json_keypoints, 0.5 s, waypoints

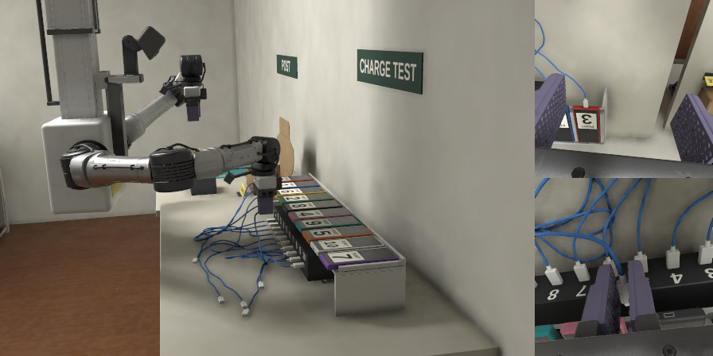R 547 -253 129, 0 0 -100, -11 99 0, 12. L 330 207 347, 0 0 -100, 0 100 0, 94. Base. Camera 473 -1931 613, 5 97 -23, 100 -6 -3
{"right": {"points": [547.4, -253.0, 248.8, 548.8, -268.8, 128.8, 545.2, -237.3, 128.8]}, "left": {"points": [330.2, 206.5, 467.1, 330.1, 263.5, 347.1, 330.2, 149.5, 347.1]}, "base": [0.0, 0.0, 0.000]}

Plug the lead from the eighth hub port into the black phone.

{"right": {"points": [556.9, -229.1, 244.0, 557.6, -239.1, 124.0, 555.4, -219.2, 124.0]}, "left": {"points": [330.3, 206.8, 467.3, 330.2, 263.7, 347.2, 330.3, 149.7, 347.3]}}
